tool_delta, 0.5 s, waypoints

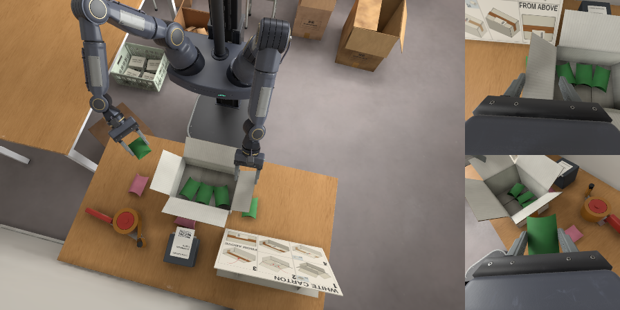R -392 1035 414, 49 67 -56, -75 0 -66, 62. L 47 1056 286, -11 78 -62, -98 2 20, 70. Base. Camera 1226, -1 94 35, 100 1 0

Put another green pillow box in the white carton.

R575467574465501532498 L451419459476521521534 B500500500
